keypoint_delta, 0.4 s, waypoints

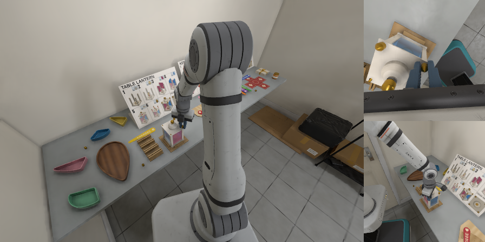R 5 597 518, 0 100 -1, 95 0 -32, 13. Base. Head -14 47. Camera 736, 0 73 68, 100 0 0

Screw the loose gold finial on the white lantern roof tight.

R501499500523501508474501491
